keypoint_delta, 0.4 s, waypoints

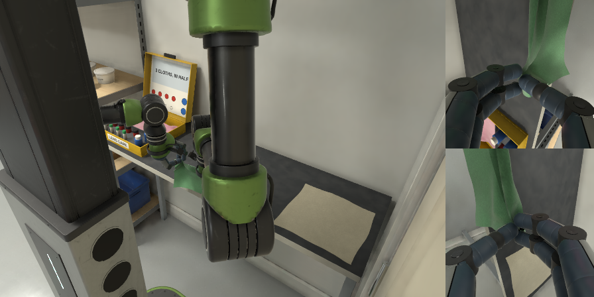R 20 590 735, 38 77 52, 46 -64 62, 0, tips 0 -10 143, 12 2 144, -12 0 145. L -137 592 845, 38 77 52, -45 64 -62, 0, tips 0 8 143, 12 -6 144, -12 -4 145. Base. Camera 718, 1 54 84, 100 -2 0

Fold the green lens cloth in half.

R497513496t500510496i500494497m500491496 L497514497t500492496i500507497m500509496 B500500500
